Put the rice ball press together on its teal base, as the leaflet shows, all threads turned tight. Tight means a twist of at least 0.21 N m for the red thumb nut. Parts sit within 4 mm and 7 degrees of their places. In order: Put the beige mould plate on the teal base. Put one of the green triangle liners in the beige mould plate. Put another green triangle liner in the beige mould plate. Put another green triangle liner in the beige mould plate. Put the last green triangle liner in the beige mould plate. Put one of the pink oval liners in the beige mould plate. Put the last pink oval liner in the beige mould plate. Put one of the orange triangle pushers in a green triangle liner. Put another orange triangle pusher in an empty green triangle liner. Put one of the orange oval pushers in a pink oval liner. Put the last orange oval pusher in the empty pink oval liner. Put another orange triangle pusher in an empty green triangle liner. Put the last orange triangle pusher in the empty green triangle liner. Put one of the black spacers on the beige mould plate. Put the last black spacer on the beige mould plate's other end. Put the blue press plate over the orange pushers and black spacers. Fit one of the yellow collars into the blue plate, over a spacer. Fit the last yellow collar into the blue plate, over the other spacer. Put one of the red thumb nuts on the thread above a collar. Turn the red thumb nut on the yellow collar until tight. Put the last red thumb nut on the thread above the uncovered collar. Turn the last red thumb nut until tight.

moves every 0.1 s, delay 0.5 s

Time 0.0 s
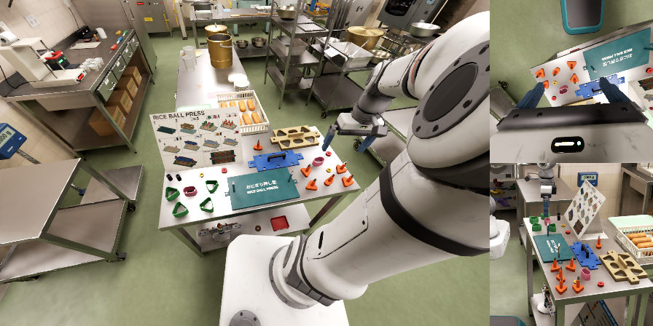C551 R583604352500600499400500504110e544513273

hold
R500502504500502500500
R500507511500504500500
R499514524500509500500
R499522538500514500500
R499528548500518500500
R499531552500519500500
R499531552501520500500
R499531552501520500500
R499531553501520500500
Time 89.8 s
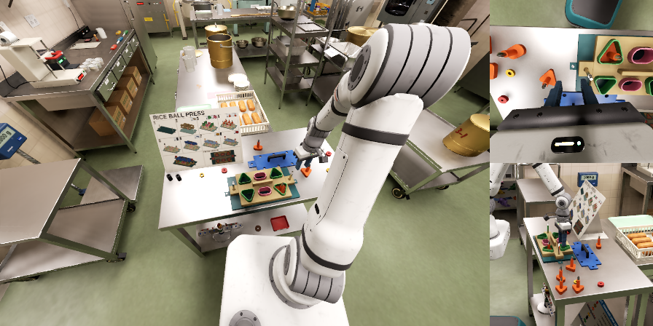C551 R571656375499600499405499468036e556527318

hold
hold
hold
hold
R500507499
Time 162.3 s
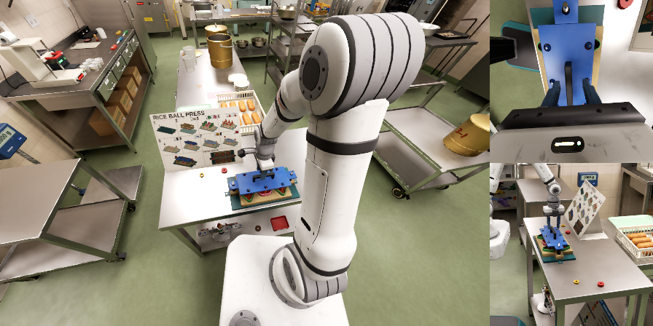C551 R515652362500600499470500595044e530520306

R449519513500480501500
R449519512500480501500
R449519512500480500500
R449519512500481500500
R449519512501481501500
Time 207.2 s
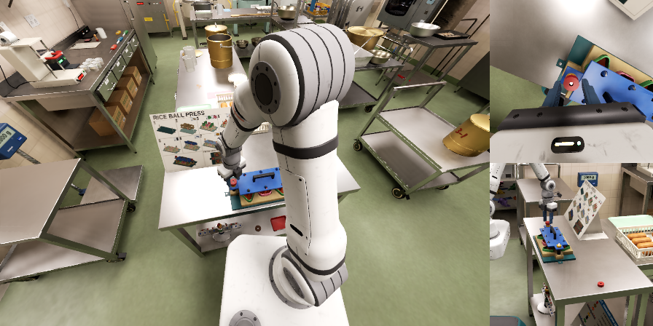C551 R489658353500600499572500569041e517523307

R500500500500443500500
R500500500500443500500
R500500500500444500500
R500499500500444500500
R500500500500443500500
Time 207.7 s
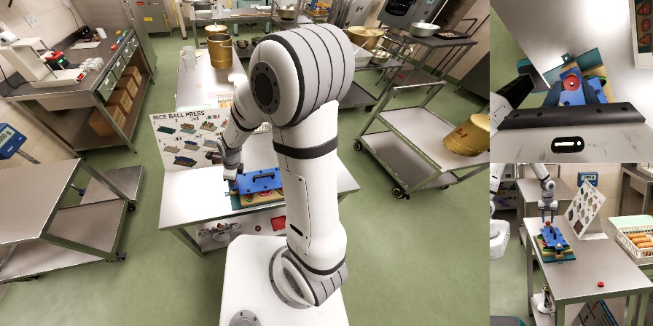C551 R488658353500600499495501600041e517523307

R501500500500443500500
R501500500500443500500
R500499500500443500500
R500499500500443500500
R500500499500443500500
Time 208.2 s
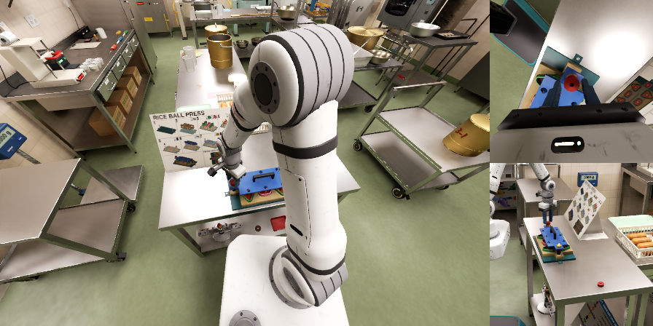C551 R488658353500600499420500560041e517523307

R500500500500443500500
R500500500500443500500
R500500500500444500500
R500500500500444500500
R500500500500443500500
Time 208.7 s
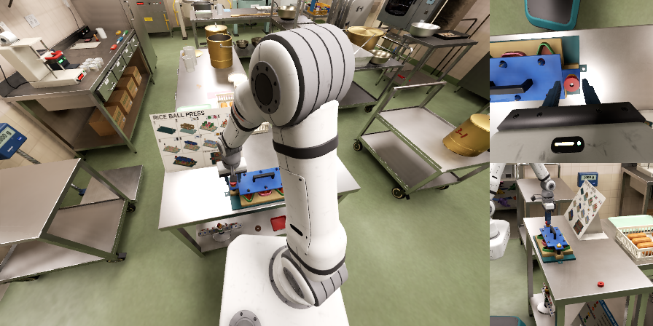C551 R489658353500600499409500458041e518523307

R500500500501443500500
R500500499500443500500
R500499499500443500500
R500499500500443501500
R500500500500443501500
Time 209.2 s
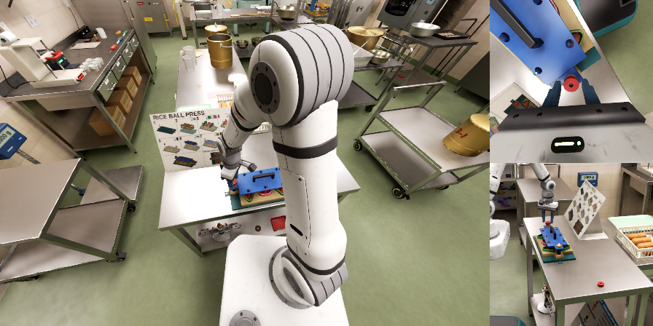C551 R489658353500600499484499401041e517523307

R500500500500444500500
R500500500501443500500
R500500500501443500500
R501500500500443500500
R500500500500455500500
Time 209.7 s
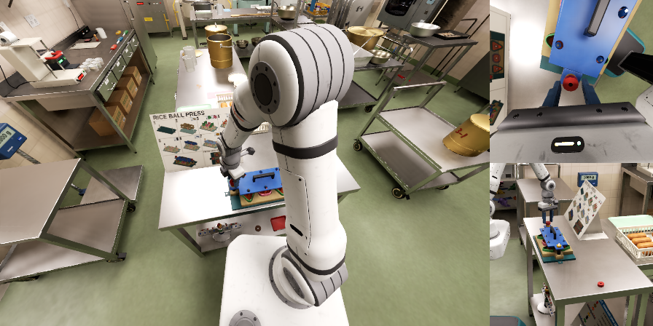C551 R489658353500600499573499432041e518523307

R500500500500476500500
R500499500
R500499500
hold
R500500500500500500460
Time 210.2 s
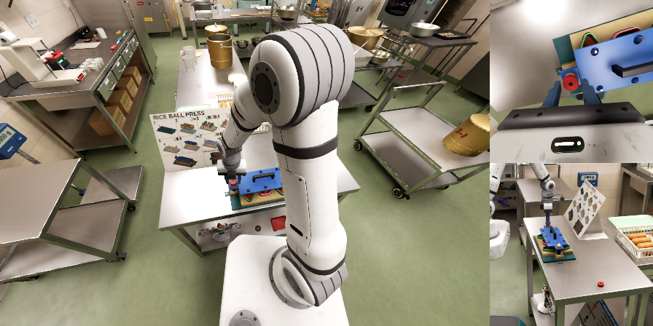C551 R489658353500600499598500522041e517523307

hold
hold
hold
R500500500500504500500
R500500500500522500500
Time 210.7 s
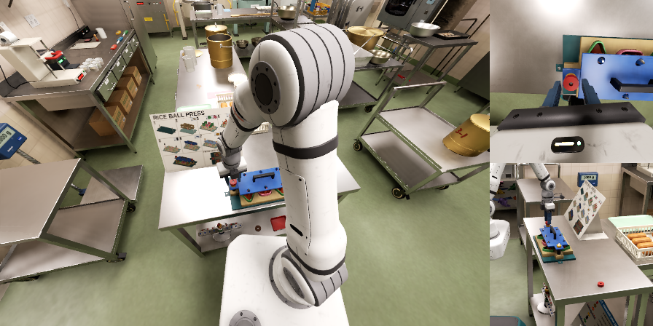C551 R489658353500600499594500533041e517523307

R500500500500542500500
R501500500500554500500
R501500500500556500500
R501500500500557500500
R501500500500557500500
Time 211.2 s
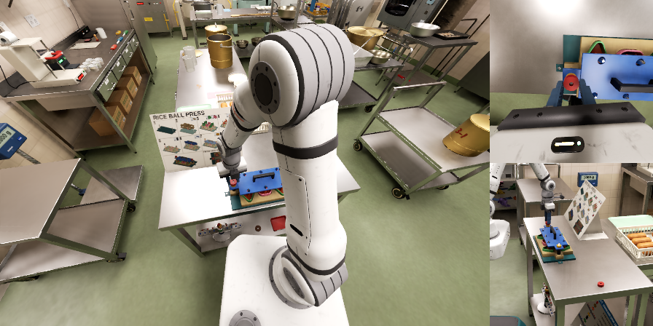C551 R488658353500600499595500532031e517523307

R501500500500557500500
R502500500500557500500
R502500500500557500500
R502500499500557500500
R502500499499557500500
